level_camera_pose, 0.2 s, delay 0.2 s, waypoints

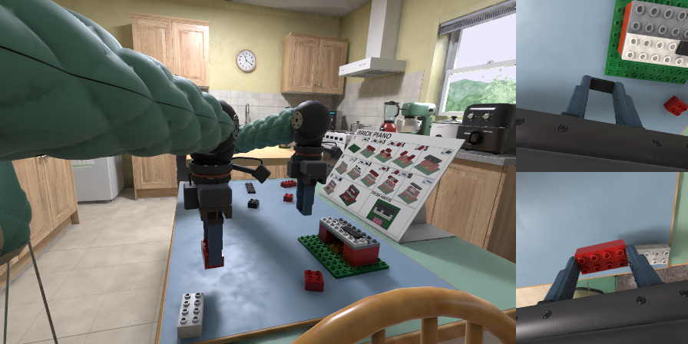R -73 228 400, 0 100 0, 31 0 -95, 63. L 119 218 579, -1 100 0, 21 0 -98, 31. Camera 309, 1 22 97, 100 -3 0
R482557350500600500531500405063 L530554395499600500521500402031

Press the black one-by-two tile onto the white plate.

R482557350500600500531500405053 L546552389500600500531500405001
